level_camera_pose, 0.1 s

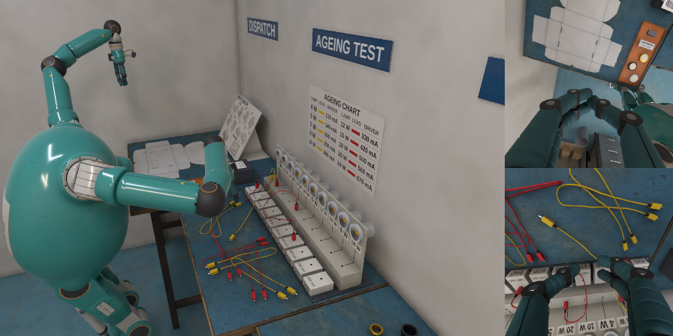R -93 685 1136, 22 96 18, -34 -10 93, 24, tips 0 -21 146, 12 20 147, -12 20 147. L -617 357 1641, 0 100 0, 54 0 -84, 0, tips 0 6 145, 12 -3 146, -12 -3 146. Base. Camera 824, -2 45 89, 100 3 0
R477671534522596518466490593024t500500500i500500500m500500500 L346589660500600500554500416000t500500500i500500500m500500500 B500500500

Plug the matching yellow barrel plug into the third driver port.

R476673530519597514499486599024m500501500 Lt500498499i500501499m500501499
